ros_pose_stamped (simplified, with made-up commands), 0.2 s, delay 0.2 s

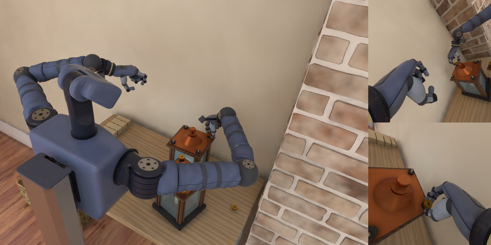R 621 -201 1074, 4 3 -100, 73 68 5, 17, tips 12 32 124, 24 64 125, 6 63 124, -10 40 60, -21 40 54. L 480 115 1282, 33 -34 -88, -62 63 -47, 18, tips 17 -24 106, 17 -70 108, 6 -44 74, -10 -40 66, -21 -39 60. Base. Camera -450 -606 1994, 71 36 -61, 51 -86 7
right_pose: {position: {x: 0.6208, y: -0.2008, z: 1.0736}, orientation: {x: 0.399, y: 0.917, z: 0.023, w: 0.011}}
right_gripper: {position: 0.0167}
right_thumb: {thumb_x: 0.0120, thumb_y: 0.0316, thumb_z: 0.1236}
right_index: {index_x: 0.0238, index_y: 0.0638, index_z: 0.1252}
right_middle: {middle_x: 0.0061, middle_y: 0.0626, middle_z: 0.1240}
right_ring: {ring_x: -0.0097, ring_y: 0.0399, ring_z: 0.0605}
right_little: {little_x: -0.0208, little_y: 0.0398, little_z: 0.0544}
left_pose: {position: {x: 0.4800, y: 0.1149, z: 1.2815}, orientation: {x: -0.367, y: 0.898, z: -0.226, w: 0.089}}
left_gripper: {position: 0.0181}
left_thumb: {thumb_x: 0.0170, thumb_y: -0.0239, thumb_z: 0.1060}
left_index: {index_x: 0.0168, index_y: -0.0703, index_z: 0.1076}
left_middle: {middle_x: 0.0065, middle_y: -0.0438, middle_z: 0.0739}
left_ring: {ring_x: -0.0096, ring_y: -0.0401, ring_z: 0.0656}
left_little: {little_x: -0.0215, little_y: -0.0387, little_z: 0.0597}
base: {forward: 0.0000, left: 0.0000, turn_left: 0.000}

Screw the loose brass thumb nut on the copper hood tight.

right_pose: {position: {x: 0.6197, y: -0.1975, z: 1.0744}, orientation: {x: 0.672, y: 0.740, z: 0.016, w: 0.018}}
right_gripper: {position: 0.0017}
right_thumb: {thumb_x: 0.0196, thumb_y: 0.0509, thumb_z: 0.1165}
right_index: {index_x: 0.0221, index_y: 0.0528, index_z: 0.1212}
right_middle: {middle_x: 0.0055, middle_y: 0.0566, middle_z: 0.1209}
right_ring: {ring_x: -0.0096, ring_y: 0.0408, ring_z: 0.0575}
right_little: {little_x: -0.0211, little_y: 0.0406, little_z: 0.0518}
left_pose: {position: {x: 0.4795, y: 0.1157, z: 1.2816}, orientation: {x: -0.368, y: 0.897, z: -0.227, w: 0.090}}
left_gripper: {position: 0.0180}
left_thumb: {thumb_x: 0.0170, thumb_y: -0.0233, thumb_z: 0.1062}
left_index: {index_x: 0.0167, index_y: -0.0706, index_z: 0.1076}
left_middle: {middle_x: 0.0065, middle_y: -0.0434, middle_z: 0.0738}
left_ring: {ring_x: -0.0096, ring_y: -0.0401, ring_z: 0.0657}
left_little: {little_x: -0.0209, little_y: -0.0389, little_z: 0.0592}
base: {forward: -0.0001, left: 0.0000, turn_left: 0.000}
